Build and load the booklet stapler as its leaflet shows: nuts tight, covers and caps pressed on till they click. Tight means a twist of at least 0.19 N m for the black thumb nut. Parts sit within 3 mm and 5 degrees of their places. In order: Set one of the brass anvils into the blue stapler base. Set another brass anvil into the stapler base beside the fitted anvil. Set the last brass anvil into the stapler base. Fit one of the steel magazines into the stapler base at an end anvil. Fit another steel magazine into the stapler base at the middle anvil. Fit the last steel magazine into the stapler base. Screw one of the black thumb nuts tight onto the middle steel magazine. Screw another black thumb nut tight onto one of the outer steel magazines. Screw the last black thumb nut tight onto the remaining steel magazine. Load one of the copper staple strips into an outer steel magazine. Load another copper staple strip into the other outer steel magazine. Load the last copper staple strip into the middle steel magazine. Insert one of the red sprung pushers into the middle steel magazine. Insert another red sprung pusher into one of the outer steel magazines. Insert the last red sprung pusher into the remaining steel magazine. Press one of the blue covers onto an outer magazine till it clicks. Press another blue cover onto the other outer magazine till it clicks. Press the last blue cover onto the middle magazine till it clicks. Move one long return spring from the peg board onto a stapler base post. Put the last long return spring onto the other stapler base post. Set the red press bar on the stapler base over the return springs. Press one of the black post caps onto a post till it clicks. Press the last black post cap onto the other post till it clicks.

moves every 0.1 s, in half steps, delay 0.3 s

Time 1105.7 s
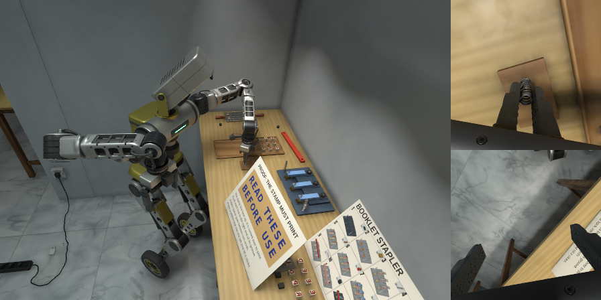C538 R456671404500600500553500585110e385627412 L538741534500600500538500592016e534668604

hold
L500490500
L500476500
L500456500500498500500e494484506
L502442498500496500500e496482502
L510434496500492500500e496482504
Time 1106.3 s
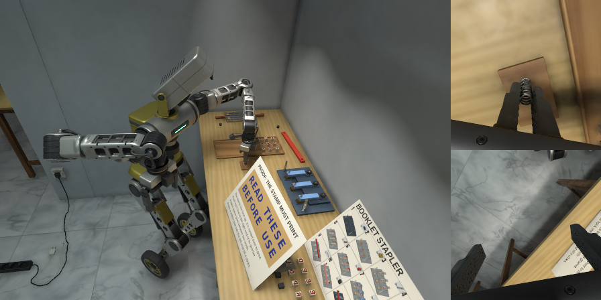C538 R456671404500600500553500585110e385627412 L538739534500600500538500592015e534668604

L516436496500488500500
L526442493500486500500
L534450489502486500500
L544458487502484502500
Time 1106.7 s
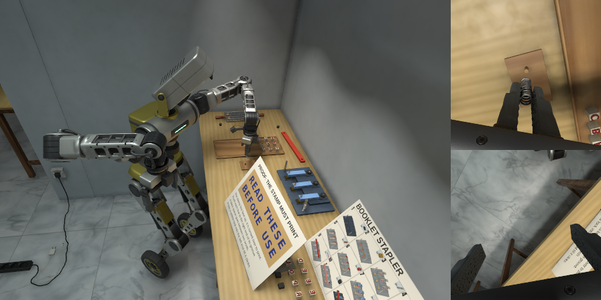C538 R456671404500600500553500584110e385626412 L540726533500600499534500594015e533664605

L552466485500482500500
L560476484500480500500
L568484482500476500500
L581492476500474498500e521484463
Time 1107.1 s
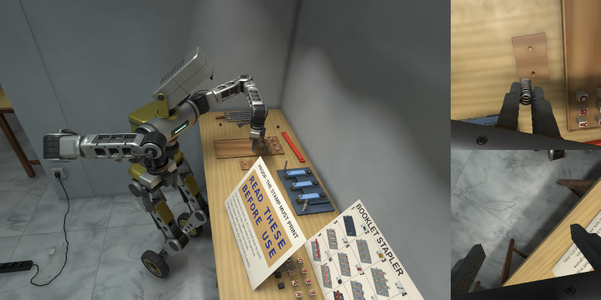C538 R456671404500600500553500585110e385627412 L548715531500600500523500597015e535661602

L591498474500472498500e523484455
L599502473500472498500e527490443
L599510473500472498500e525498443
L585516476500478498500e523502443
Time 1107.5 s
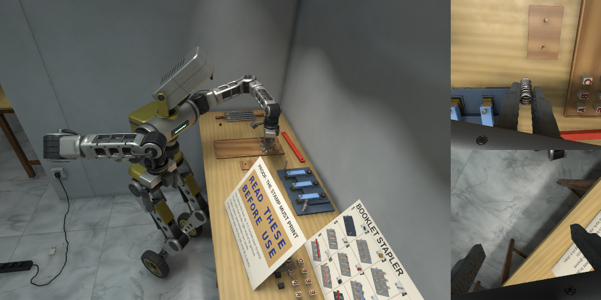C538 R456671404500600500553500585110e385627412 L564712526500600500504500600015e539658595

L566522482500486498500e517504452
L542524489500492498500
L520522495
L506514498
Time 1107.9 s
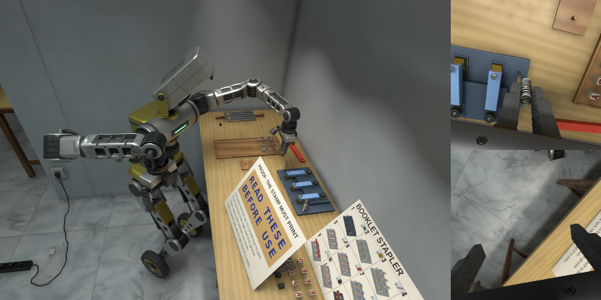C538 R456671404500600500553500585110e385627412 L584715521499600500486499599015e545657582

hold
hold
L502502500498498500500
L504504502
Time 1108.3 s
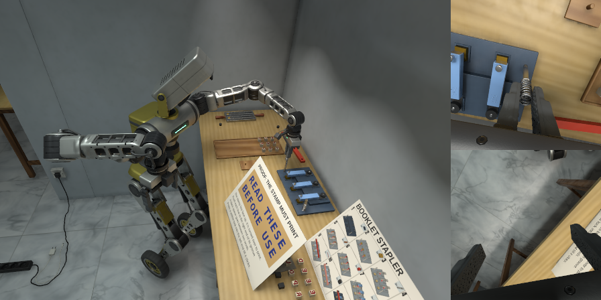C538 R456671404500600500553500585110e385627412 L588718519500600500483500599015e546658578

L504506502
L502508500
L500510498
L500512500
hold
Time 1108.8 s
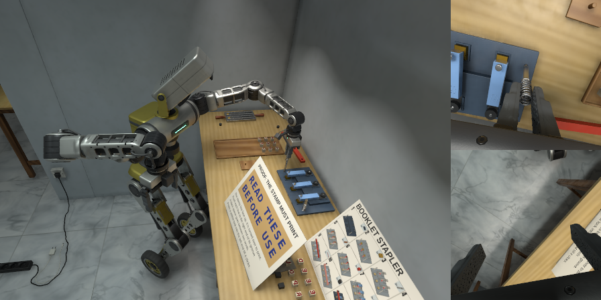C538 R456671404500600500553500585110e385627412 L589719520500600499482501598015e546659578

hold
hold
L500510500
L500520500
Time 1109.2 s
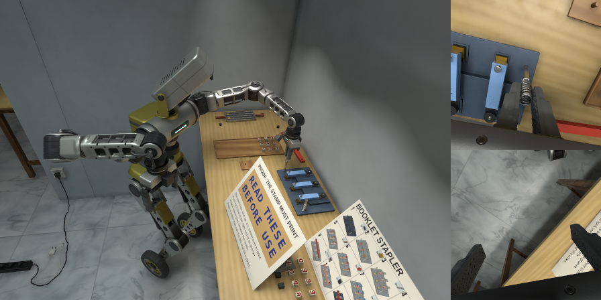C538 R456671404500600500553500585110e385627412 L589721520500600500482500598015e546659578

L500532500
L500540500
L500542500
L500542498
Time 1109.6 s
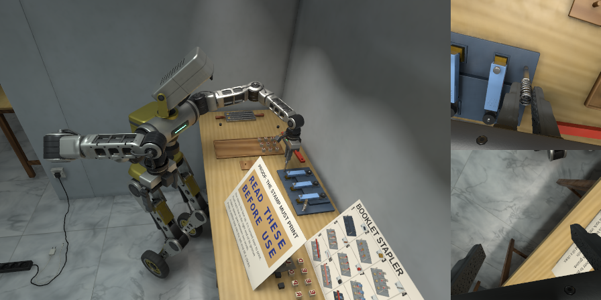C538 R456671404500600500553500585110e385627412 L589723520500600500482500598015e547660578

L500540500
L500538500
L500528500
L500518500e502500494
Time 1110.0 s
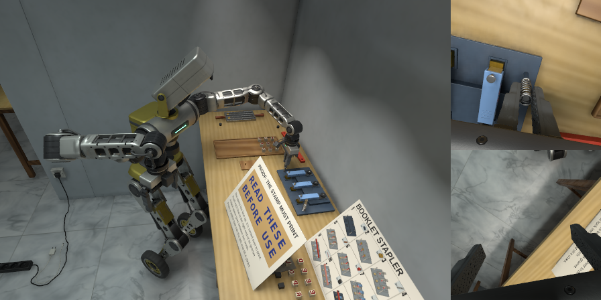C538 R456671404500600500553500585110e385627412 L589733520500600500482500598015e547664577

L500510500
hold
hold
L500500500500500500510
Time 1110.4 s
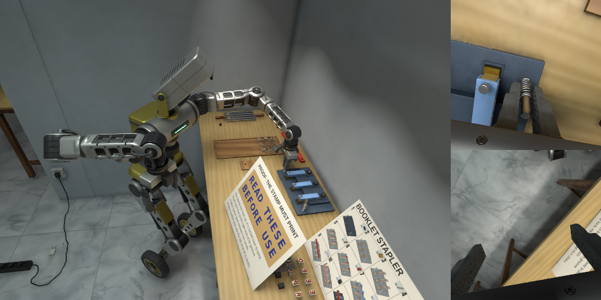C538 R456671404500600500553500585110e385627412 L589739520500600500482500598015e548666576

hold
hold
hold
hold
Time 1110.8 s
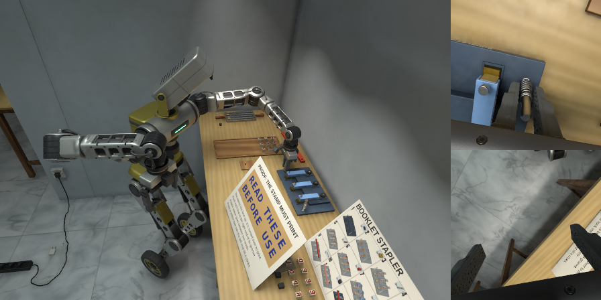C538 R456671404500600500553500584110e385627412 L589739520500600500482500598025e548666576

hold
L500490500
L500476500
L500458500
L500444500
L500444504
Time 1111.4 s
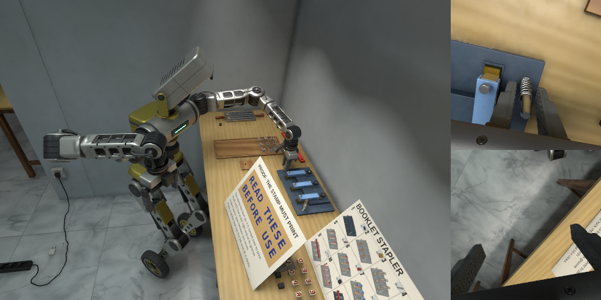C538 R456671404500600500553500585110e385627412 L589738520500600500482500598025e547666576

L504456510500496500525
L513470528500486500500
L521482551500474502500
L528490569500458502500e487494534
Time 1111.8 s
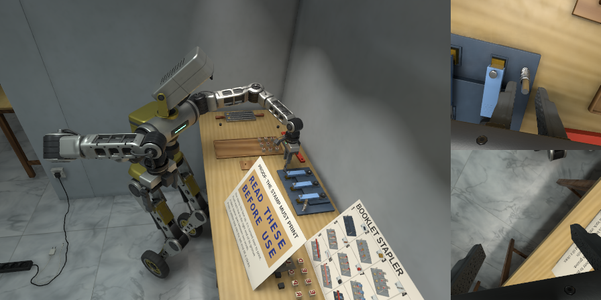C538 R456671404500600500553500585110e385627412 L589726520500600499482501598025e547662578

L534496581500444500500
L538498587502434500500
L538500591502426500500
L534502589500422500500
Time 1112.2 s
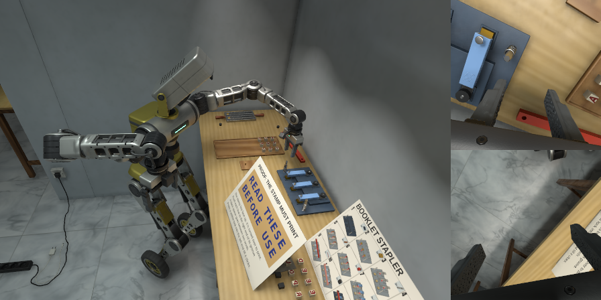C538 R456671404500600500553500585110e385627412 L594723532500600499458501591050e545661583

L530504587500422500500
L524506587500424500500e487504526
L520508591500426500500e487502526
L520506593500430500500e485504524
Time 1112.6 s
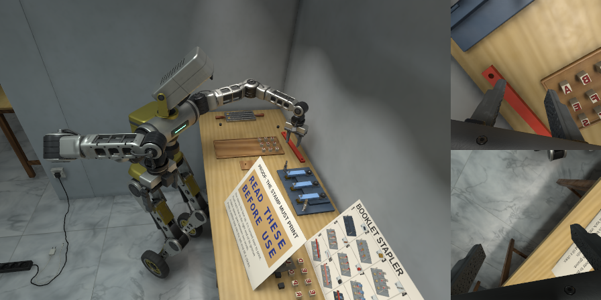C538 R456671404500600500553500585110e385627412 L602723552500600499415500553050e542662591

L520504591502436500500e490504516
L518504578502450500500
L516504562500466500500
L513508542500480500500
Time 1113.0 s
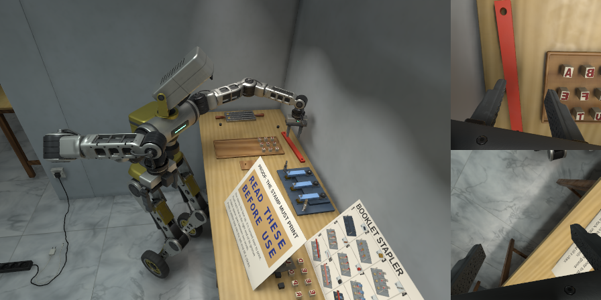C538 R456671404500600500553500584110e385627412 L607724572500600499400500500050e539663596

L507512522
L504508508502498498500
hold
L500500500
